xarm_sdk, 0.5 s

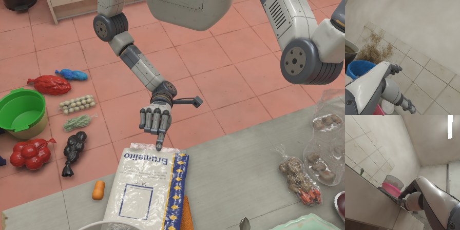R 402 79 793, 93 28 -25, 24 8 97, 0, tips 15 40 125, 18 52 126, 7 44 64, -10 41 57, -21 40 52. L 378 548 1317, 94 30 -17, 25 -93 -27, 96, tips 15 12 123, 21 -106 124, 4 -106 125, -13 -107 122, -28 -104 102. Camera 757 275 1459, -55 -24 -80, -40 92 0
right.set_servo_cartesian([402.4, 78.8, 792.5, 104.6, 0.2, 106.8])
right.set_gripper_position(0)
right.move_thumb(14.9, 39.6, 125.5)
right.move_index(17.7, 52.2, 126.0)
right.move_middle(6.7, 43.7, 64.5)
right.move_ring(-10.1, 40.9, 57.5)
right.move_little(-21.3, 40.3, 52.1)
left.set_servo_cartesian([378.3, 547.6, 1316.7, -122.5, -71.6, -41.2])
left.set_gripper_position(850)
left.move_thumb(15.0, 12.0, 123.1)
left.move_index(21.1, -105.6, 124.2)
left.move_middle(4.0, -106.2, 125.3)
left.move_ring(-12.6, -106.9, 121.5)
left.move_little(-28.2, -104.4, 102.2)

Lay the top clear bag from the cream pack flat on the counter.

right.set_servo_cartesian([339.9, 60.1, 803.5, 105.9, 0.2, 107.1])
right.move_thumb(16.4, 55.5, 120.4)
right.move_index(19.1, 37.3, 120.0)
right.move_middle(6.7, 44.1, 63.3)
right.move_ring(-10.0, 42.6, 55.8)
right.move_little(-20.9, 40.5, 51.6)
left.set_servo_cartesian([378.1, 547.5, 1316.8, -122.5, -71.5, -41.3])
